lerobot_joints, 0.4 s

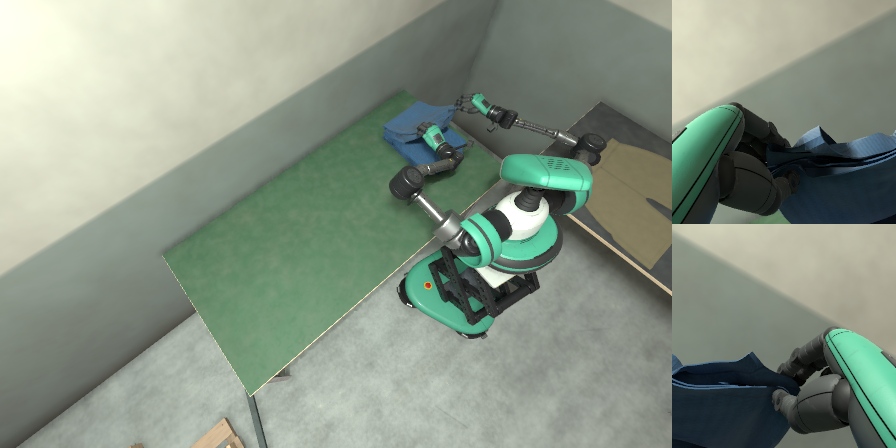R joints 54 74 -47 117 12 -20 75, 615 -220 234, 68 34 -65, 65 12 75, 0, tips 15 45 121, 21 61 127, 4 61 127, -12 51 122, -27 52 109. L joints 120 21 -118 115 11 -84 125, 588 -17 224, 76 -12 -64, -65 -11 -75, 5, tips 17 -40 122, 21 -59 125, 4 -60 125, -12 -65 121, -27 -57 110. Torso joints 208. Base. Camera -84 777 1366, 38 -17 -91, -49 -87 -4
{"right_j1.pos": 54.5, "right_j2.pos": 73.7, "right_j3.pos": -47.4, "right_j4.pos": 117.3, "right_j5.pos": 12.3, "right_j6.pos": -20.0, "right_j7.pos": 74.7, "right_grip.pos": 0, "right_thumb_x.pos": 14.5, "right_thumb_y.pos": 45.5, "right_thumb_z.pos": 121.5, "right_index_x.pos": 20.9, "right_index_y.pos": 61.1, "right_index_z.pos": 126.9, "right_middle_x.pos": 3.7, "right_middle_y.pos": 60.7, "right_middle_z.pos": 127.4, "right_ring_x.pos": -12.3, "right_ring_y.pos": 51.1, "right_ring_z.pos": 121.9, "right_little_x.pos": -27.2, "right_little_y.pos": 52.4, "right_little_z.pos": 109.3, "left_j1.pos": 120.0, "left_j2.pos": 21.5, "left_j3.pos": -118.1, "left_j4.pos": 115.3, "left_j5.pos": 10.9, "left_j6.pos": -84.3, "left_j7.pos": 125.1, "left_grip.pos": 5, "left_thumb_x.pos": 16.6, "left_thumb_y.pos": -39.5, "left_thumb_z.pos": 122.2, "left_index_x.pos": 21.1, "left_index_y.pos": -59.5, "left_index_z.pos": 124.9, "left_middle_x.pos": 3.9, "left_middle_y.pos": -60.0, "left_middle_z.pos": 124.6, "left_ring_x.pos": -12.4, "left_ring_y.pos": -65.3, "left_ring_z.pos": 121.0, "left_little_x.pos": -27.1, "left_little_y.pos": -57.2, "left_little_z.pos": 109.5, "t1.pos": 208.0, "forward.pos": 0.0, "left.pos": 0.0, "turn_left.pos": 0.0}

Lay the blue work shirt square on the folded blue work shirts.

{"right_j1.pos": 45.0, "right_j2.pos": 76.6, "right_j3.pos": -40.5, "right_j4.pos": 121.0, "right_j5.pos": 2.8, "right_j6.pos": -19.2, "right_j7.pos": 83.6, "right_grip.pos": 0, "right_thumb_x.pos": 18.2, "right_thumb_y.pos": 64.4, "right_thumb_z.pos": 112.6, "right_index_x.pos": 19.8, "right_index_y.pos": 40.9, "right_index_z.pos": 119.4, "right_middle_x.pos": 4.4, "right_middle_y.pos": 48.3, "right_middle_z.pos": 121.4, "right_ring_x.pos": -12.3, "right_ring_y.pos": 50.8, "right_ring_z.pos": 121.8, "right_little_x.pos": -27.1, "right_little_y.pos": 52.4, "right_little_z.pos": 109.3, "left_j1.pos": 119.0, "left_j2.pos": 20.9, "left_j3.pos": -118.1, "left_j4.pos": 118.0, "left_j5.pos": 9.7, "left_j6.pos": -88.2, "left_j7.pos": 125.5, "left_grip.pos": 0, "left_thumb_x.pos": 16.5, "left_thumb_y.pos": -45.7, "left_thumb_z.pos": 120.1, "left_index_x.pos": 20.7, "left_index_y.pos": -53.4, "left_index_z.pos": 123.0, "left_middle_x.pos": 4.0, "left_middle_y.pos": -57.4, "left_middle_z.pos": 123.4, "left_ring_x.pos": -12.4, "left_ring_y.pos": -65.2, "left_ring_z.pos": 121.1, "left_little_x.pos": -27.5, "left_little_y.pos": -57.6, "left_little_z.pos": 109.5, "t1.pos": 207.9, "forward.pos": 0.0, "left.pos": 0.0, "turn_left.pos": 0.0}
